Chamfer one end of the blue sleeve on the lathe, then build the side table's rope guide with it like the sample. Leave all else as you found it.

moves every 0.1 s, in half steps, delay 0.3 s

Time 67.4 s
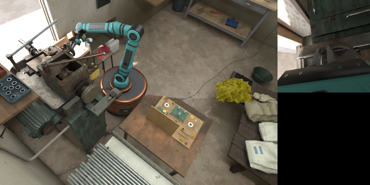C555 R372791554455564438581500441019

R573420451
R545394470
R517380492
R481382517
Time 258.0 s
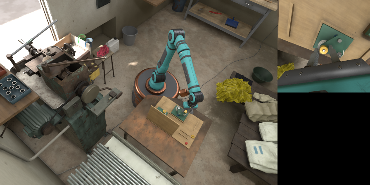C555 R641804418500600500400500496034

R500498503500634500500
R500498503500634500500
R500498503500634500500
R500498503500634500500
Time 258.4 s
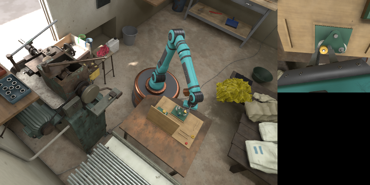C555 R641804418500600500413500549027

R500498503500634500500
R500498503500634500500
R500498503500632500500
R500498503500632500500
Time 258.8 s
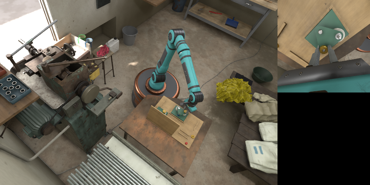C555 R641804418500600500468500595027

R500498503500634500500
R500498503500634500500
R500498503500634500500
R500498503500634500500
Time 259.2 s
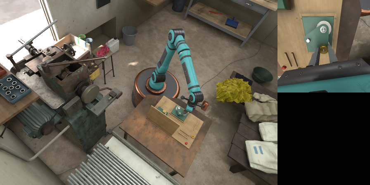C555 R641804418500600500548500587027

R500498503500634500500
R500498503500634500500
R500498503500634500500
R500498503500634500500
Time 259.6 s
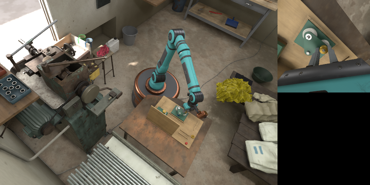C555 R641804418500600500597500523027

R500498503500632500500
R500498503500632500500
R500498503500634500500
R500498503500634500500
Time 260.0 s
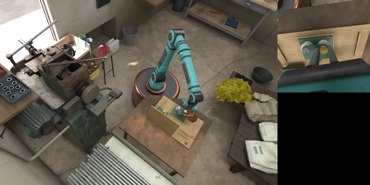C555 R641804418500600500582500443027

R500498503500634500500
R500498503500634500500
R500498503500634500500
R500498503500634500500
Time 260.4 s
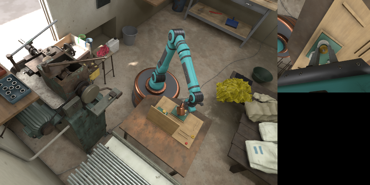C555 R641804418500600500513500401027

R500498503500626500500
R500498503500588500500
hold
hold
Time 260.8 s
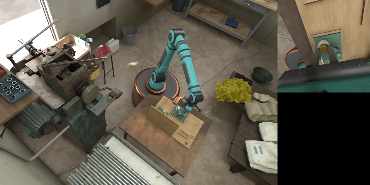C555 R641804418500600500436500424027

hold
hold
R500498503500456500510
R500498503500410500507
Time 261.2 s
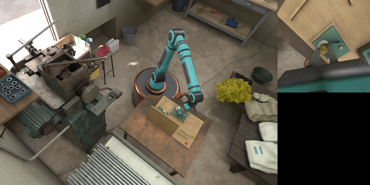C555 R641804418500600500412500453027

R500498503500380500500
R501496502500372500500
R501496502500370500500
R500496503500370500500
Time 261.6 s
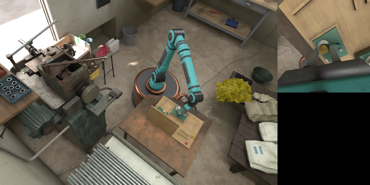C555 R641804418500600500431500427034

R500498503498370501500
R500498503497372500500
R500498503499372498500
R498496501499372498500
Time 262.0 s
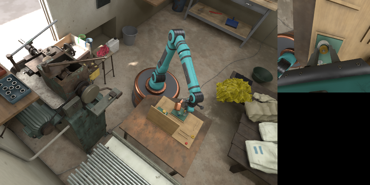C555 R641804418500600501495501400034

R498496501500370500500
R500496503500370500500
R500498503500370500500
R500498503499372498500
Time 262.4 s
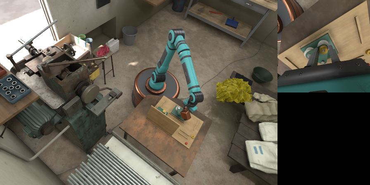C555 R641804418500600500575500434034

R500498503499372498500
R500496503499372498500
R500496503500370500500
R498498501500370500500
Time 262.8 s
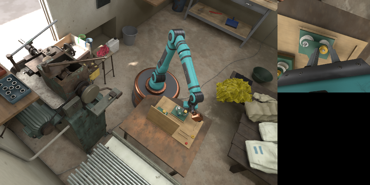C555 R641804418499600500600501499034

R498498501500370500500
R498498501502372499500
R500496503502372499500
R500496503500372500500
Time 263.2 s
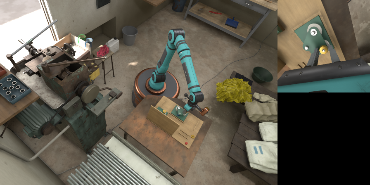C555 R641804418499600500570501571034

R500498503500370500500
R500498503500370500500
R501498502500370500500
R501496502500378500500
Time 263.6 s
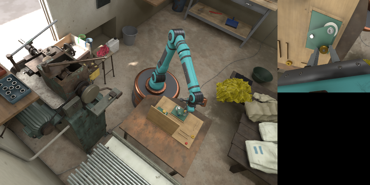C555 R641804418500600500497500600034

R500496503500416500500
hold
R500498503501488502500
hold
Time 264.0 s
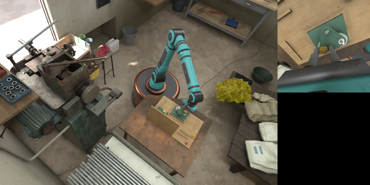C555 R641804418501600500426501568034

hold
R500498503500502500466
hold
hold
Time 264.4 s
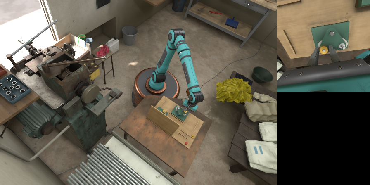C555 R641804418500600500415500553034

hold
R498498501500506500500
R498498501500544500500
R498498501500588500500
R500498503498618501500
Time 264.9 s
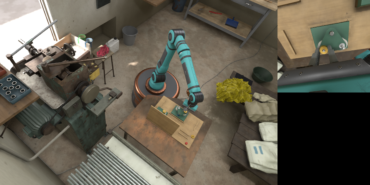C555 R641804418500600501416500554027

R500498503498628501500
R500498503498630501500
R500498503499630498500
R500498503499628498500
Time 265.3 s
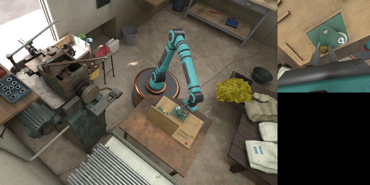C555 R641804418500600501445500584027

R500498503499628498500
R500498503500630500500
R500498503500630500500
R500498503498630501500
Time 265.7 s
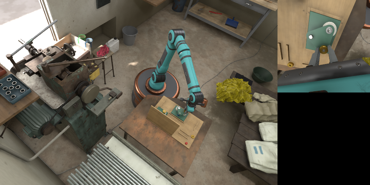C555 R641804418500600500523500597027

R500498503498628501500
R500498503498630501500
R500498503500630500500
R500498503500630500500
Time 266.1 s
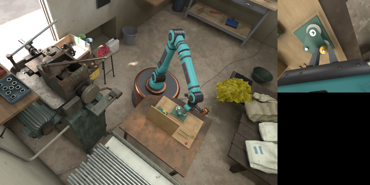C555 R641804418500600500586500551027

R500498503500628500500
R500496503500628500500
R500496503500630500500
R500496503501630502500
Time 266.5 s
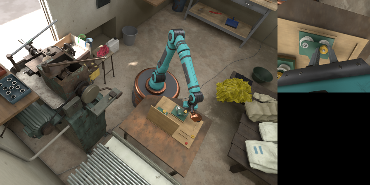C555 R641804418500600500593500463027

R498496501501630502500
R498498501501630502500
R500498503500632500500
R500498503500632500500
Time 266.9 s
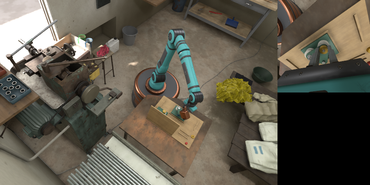C555 R641804418501600500548500412026

R501498502500632500500
R500498503501632502500
R500498503501624502500
R500496503502586499500
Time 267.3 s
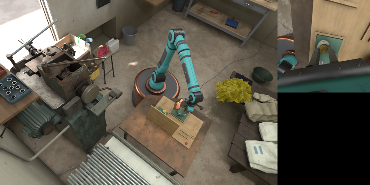C555 R641805418500600500470500405027

hold
hold
hold
hold
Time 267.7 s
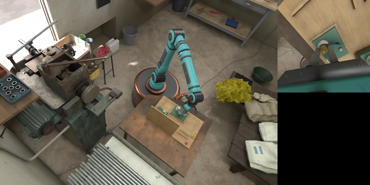C555 R641805418500600500414500449027

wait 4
R501496502500502500511
hold
hold
hold
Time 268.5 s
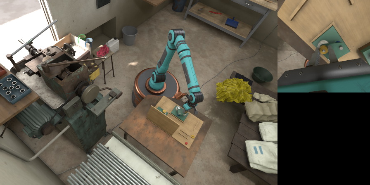C555 R641805418500600500411500453027

R500496503500474500500
R500496503500430500500
R500494503500392500500
R500494503500372500500
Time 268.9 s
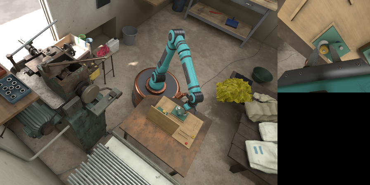C555 R641804418500600500413500451038

R498486501498388501500
R500472500497422500500
R504466479499450498500
R513472447500458500500
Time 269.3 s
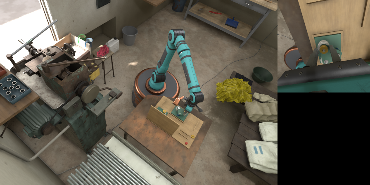C555 R641804418500600501457501410038

R521486413500456500500
R525494395500454500500
R526496389499454498500
R526496386497454500500
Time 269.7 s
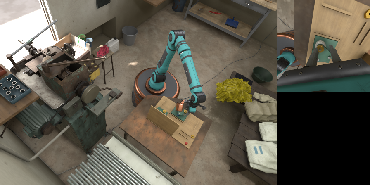C555 R642799412500600500491500400038

R526498386497454500500
R526498386500454500500
R526506389500454500500
R525520395499454498500
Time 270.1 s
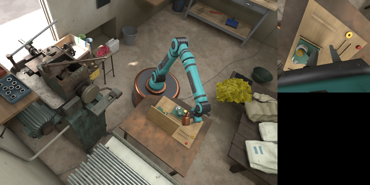C555 R647799391500600500520500402038

R521538419499460498500
R510554454497474500500
R503550485497486500500
R500528500
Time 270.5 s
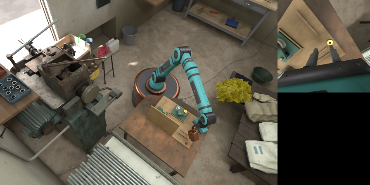C555 R651801372500600501548501412038

R500508503
hold
hold
hold
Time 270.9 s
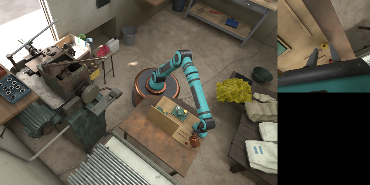C555 R652809368500600500556500417038

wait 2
R500510500
R502522499
R502532499
R501530502
R501520502
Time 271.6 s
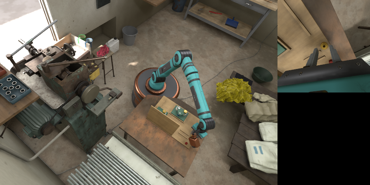C555 R652810367500600500555500417038

hold
R500500503
hold
hold
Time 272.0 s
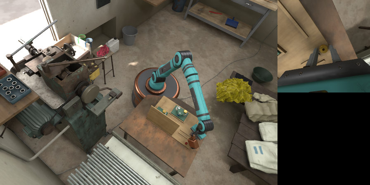C555 R653816367500600500555500417038

R500496503500500500462
hold
hold
hold
R500492503500498500500
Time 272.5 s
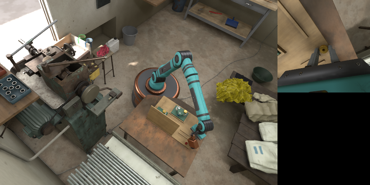C555 R653816367500600500555500417027

R500472503500492500500
R500446503500484500500
R500414503500474500500
R498396507500466500500
R493402518500460500500
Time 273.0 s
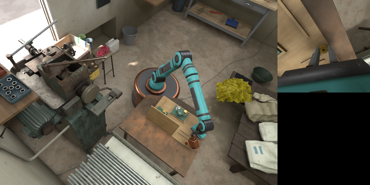C555 R653812367500600500559500419027

R489426529500456500500
R487454538500454500500
R485472542500454500500
R483482546499454498500
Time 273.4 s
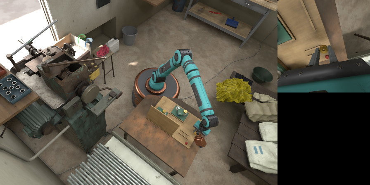C555 R652797369500600500574500433027

R482490549500454500500
R481494550500454500500
R481498550500454500500
R481496550500454500500
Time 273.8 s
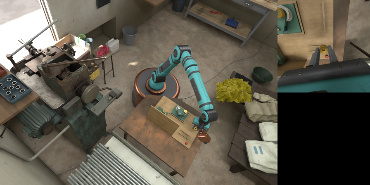C555 R649793376500600500590500457027

R481496550500454500500
R481496550500454500500
R481496550500454500500
R481496550500454500500
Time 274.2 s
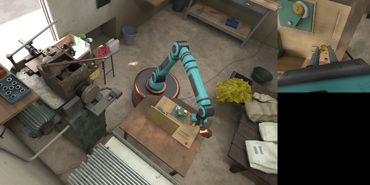C555 R646793384500600500599500485027

R481498550500456500500
R482496549502456499500
R482496549502454499500
R484496548500454500500
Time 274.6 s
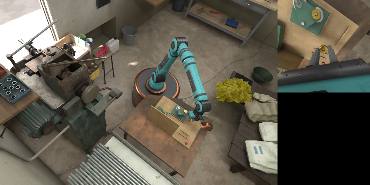C555 R642793394500600500599500517027

R484496548500454500500
R483498546500454500500
R483496546500454500500
R483498546500454500500
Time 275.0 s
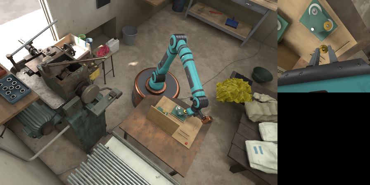C555 R640793401500600500591500541027

R483496546500454500500
R481498545500454500500
R483496543500454500500
R483496546500456500500
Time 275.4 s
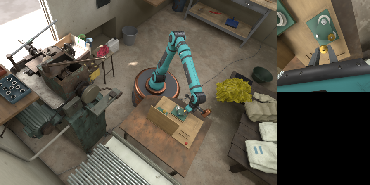C555 R636793410500600500573500568027

R483496546500456500500
R483496546500454500500
R483498543500454500500
R486500541502454499500
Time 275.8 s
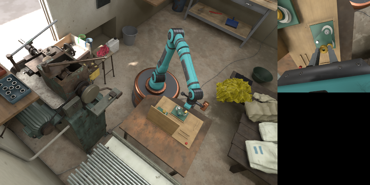C555 R633793418500600500551500586027

R488504534502456499500
R493506523500462500500
R496508511501472502500
R498506504501484502500
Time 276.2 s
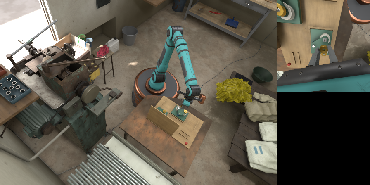C555 R631793425500600500524500597027

hold
R500498503500498500500
hold
hold
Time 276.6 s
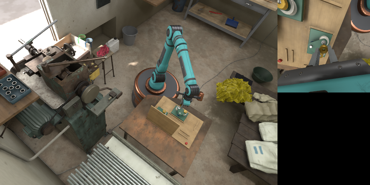C555 R630795426500600501512499599027

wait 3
R494514505
R489530506
R489534506
R494526505
R498512504
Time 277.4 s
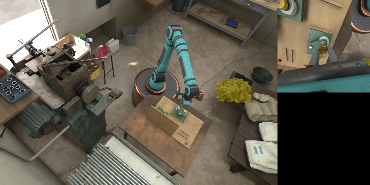C555 R630796426500600501511499599027

R500504503
hold
hold
R500506503
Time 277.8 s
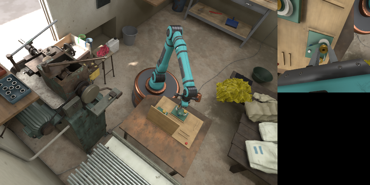C555 R629801427500600501511499599027

R500512503
R500512503
hold
hold
R498500501500542500500
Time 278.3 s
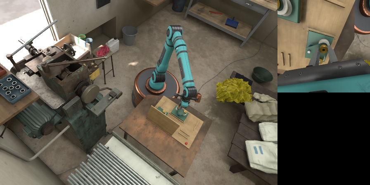C555 R629803427500600501511499599027

R498500501500584500500
R498500501498614501500
R498500501498620501500
R498500501498622501500
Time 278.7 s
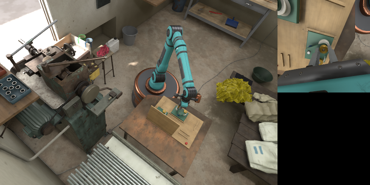C555 R629803427500600501524499597027

R498500501498624501500
R498500501498624501500
R498500501498624501500
R498500501498624501500
